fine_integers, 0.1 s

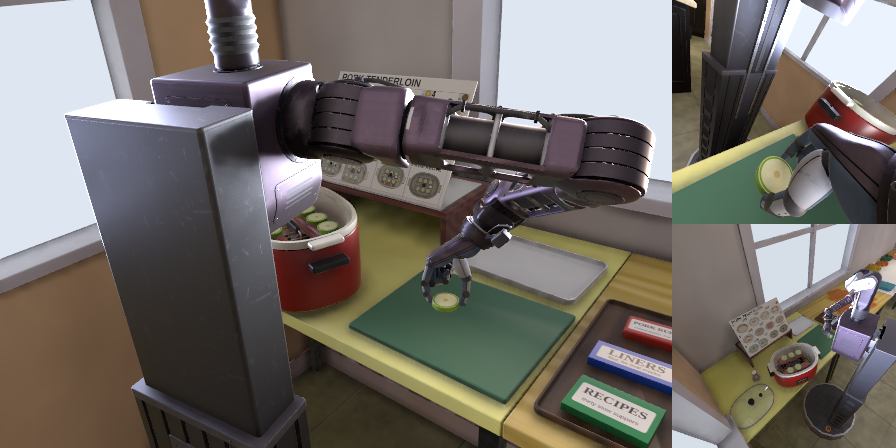R 224 -239 104, -20 -6 -98, -26 97 -1, 28, tips 13 10 105, 13 63 105, 5 37 55, -8 35 49, -18 34 45. Base. Camera -515 -519 628, 75 50 -43, 52 -85 -8
22388,-23884,10360,3782,-29095,483,2830,1288,955,10462,1297,6348,10531,522,3742,5536,-833,3535,4895,-1829,3426,4458,0,0,0

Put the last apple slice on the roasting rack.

24820,-18852,13038,4174,-29022,386,1304,1288,1855,10362,1297,5448,10431,524,3740,5571,-834,3504,4951,-1813,3426,4496,0,18,2
